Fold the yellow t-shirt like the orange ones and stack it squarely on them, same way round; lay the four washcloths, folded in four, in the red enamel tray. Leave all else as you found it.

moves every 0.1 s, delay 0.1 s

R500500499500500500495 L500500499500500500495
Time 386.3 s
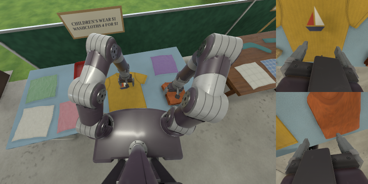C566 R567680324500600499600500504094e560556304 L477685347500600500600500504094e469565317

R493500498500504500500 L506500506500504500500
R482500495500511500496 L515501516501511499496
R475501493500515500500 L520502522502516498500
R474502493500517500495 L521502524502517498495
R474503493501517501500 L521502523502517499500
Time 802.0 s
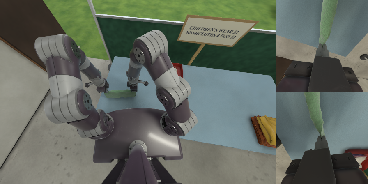C566 R494679330500600500497500600002e511558309 L437679328500600500503500400003e443557304

hold
hold
hold
hold
R500507501498500500500 L500507501497500500500
R500513504495500500500 L500512503494500500500
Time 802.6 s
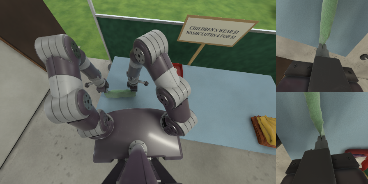C566 R494679330500600500497500600002e511558309 L437679328500600500503500400003e443557304

R500513510494499500500 L500512509494499500500
R500509515495499500500 L500509514495499500500
R500507517495500500500 L500508517495500500500
R500508519495500500500 L500508519495500500500
R500512520496500500500 L500512519496500500500
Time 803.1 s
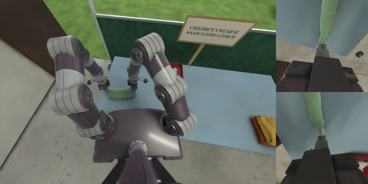C566 R494685336500600490496510599002e511565316 L436684334500600490504490401003e442564312

R500515519496500500500 L500515519496500500500
R500516517496500500500 L500516518496500500500
R500517517496500500500 L500517518496500500500
R500518517496500500500 L500518516496500500500
R500519516496500500500 L500519516496500500500
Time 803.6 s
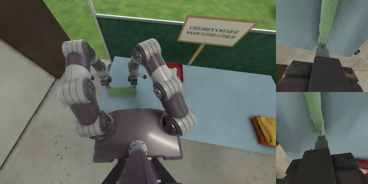C566 R493693346501598481497519598002e511577325 L436692344500598481503481402003e442575322

R500519515496500500500 L500519515496500500500
R500519515496500500500 L500519514496500500500
R500518514496500500500 L500518514496500500500
R500517513497500500500 L500517513497500500500
R500516511497500500500 L500516511497500500500
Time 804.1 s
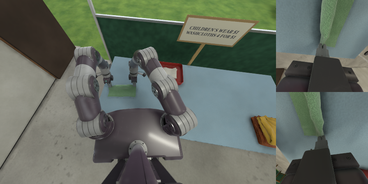C566 R493703354501596473497527596002e512593332 L436702352501596473503473404003e442589330

R500515510497500500500 L499514510498500500500
R500513509 L500513509499500500500
R500511507 L500511507
R500507503 L500506504
hold
